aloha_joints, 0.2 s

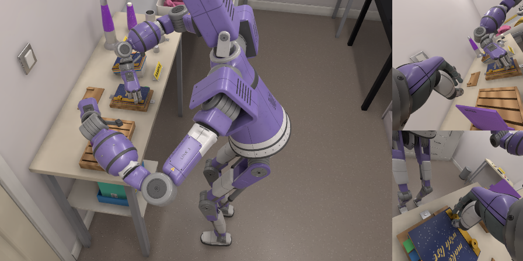R joints 91 44 -87 88 113 -70 -81, 439 -122 909, 0 0 -100, -44 90 0, 12, tips 14 31 124, 24 59 126, 6 59 125, -10 40 62. L joints 63 56 -40 107 95 -44 -28, 519 128 1056, 24 -39 -89, -47 75 -46, 13, tips 15 -33 124, 24 -61 125, 7 -61 125, -10 -40 66. Torso joints 476. Base. Camera 27 939 2012, 8 -64 -77, -99 -15 2
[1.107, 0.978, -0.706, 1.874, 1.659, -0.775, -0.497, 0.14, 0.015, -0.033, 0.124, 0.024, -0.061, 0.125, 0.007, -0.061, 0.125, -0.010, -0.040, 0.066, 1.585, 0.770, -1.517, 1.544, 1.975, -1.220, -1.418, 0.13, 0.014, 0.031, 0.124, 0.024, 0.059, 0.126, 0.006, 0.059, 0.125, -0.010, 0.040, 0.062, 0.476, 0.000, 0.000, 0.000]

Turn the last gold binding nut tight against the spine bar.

[1.107, 0.976, -0.707, 1.871, 1.660, -0.775, -0.499, 0.14, 0.015, -0.033, 0.124, 0.024, -0.061, 0.125, 0.006, -0.060, 0.125, -0.010, -0.040, 0.066, 1.578, 0.914, -1.559, 1.754, 1.818, -0.891, -0.915, 0.00, 0.017, 0.047, 0.120, 0.023, 0.050, 0.123, 0.006, 0.052, 0.122, -0.010, 0.040, 0.059, 0.476, 0.000, 0.000, 0.000]
